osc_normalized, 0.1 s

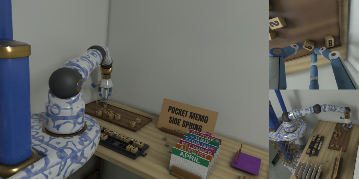R 674 269 55, 9 3 -100, 75 66 9, 26, tips 0 -43 147, 8 5 146, -8 5 146. Base. Camera -536 -602 611, 84 46 -30, 51 -86 10

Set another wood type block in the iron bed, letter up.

[0.006, -0.002, -0.024, 0.000, 0.000, 0.000, 0.64, 0.000, 0.000, 0.000, 0.000, 0.000, 0.000, 0.000, 0.000, 0.000, 0.000, 0.000, 0.000]
